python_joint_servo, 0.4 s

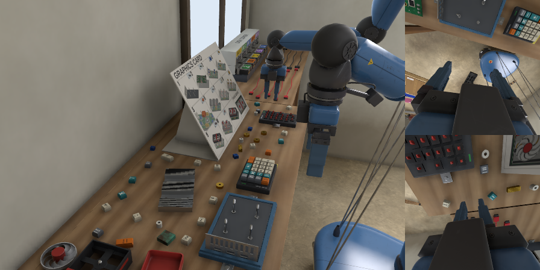R joints 6 10 76 0 -87 -94, 495 -260 52, 0 0 -100, 100 -4 0, 28. L joints 39 4 111 0 -115 -39, 361 447 200, 0 0 -100, 0 -100 0, 94. Torso joints 817. Base. Camera 427 1083 564, 23 -85 -47, -97 -26 0
right.servo_j([0.108, 0.180, 1.333, 0.003, -1.512, -1.636])
right.gripper.move(0.028)
left.servo_j([0.689, 0.066, 1.944, 0.000, -2.009, -0.689])
left.gripper.move(0.094)
torso.move(0.817)
base.move(0.000, 0.000, 0.000)

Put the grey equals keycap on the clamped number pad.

right.servo_j([0.067, 0.211, 1.248, 0.003, -1.455, -1.569])
left.servo_j([0.689, 0.065, 1.946, 0.000, -2.010, -0.689])
